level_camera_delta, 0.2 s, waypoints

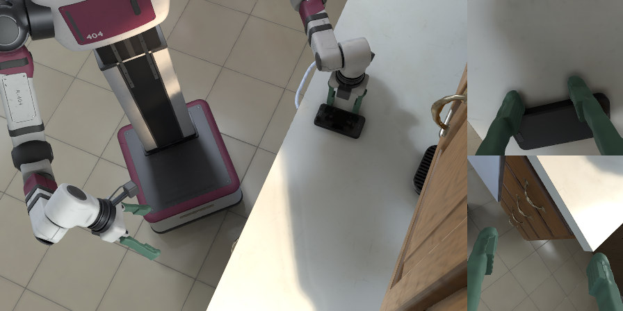R -277 1200 326, 57 82 -5, 28 -25 -93, 100. L 184 1338 695, -2 100 -7, 92 -1 -39, 52. Camera 1355, -7 92 38, 100 8 0

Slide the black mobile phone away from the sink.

R490514503507514495500 L478500465499499501500
